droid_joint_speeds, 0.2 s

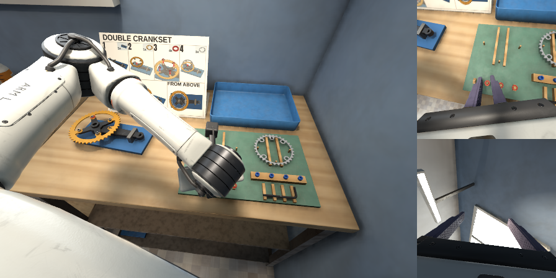R joints 168 -7 145 10 91 58 -125, 385 -15 1883, 63 71 32, 44 2 -90, 128. L joints 90 25 -109 129 -120 97 140, 381 139 903, 39 26 -88, 56 -83 0, 23. Torso joints 391. Base. Head 22 48. Camera 143 30 1359, 62 26 -74, 38 -92 0

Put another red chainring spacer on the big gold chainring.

[0.00, 0.00, 0.00, 0.00, 0.00, 0.00, 0.00, 0.00, -0.10, -0.02, -0.08, -0.06, -0.14, -0.05, 0.02, 0.82, 0.000, 0.000, 0.000, 0.00, 0.00, 0.00]
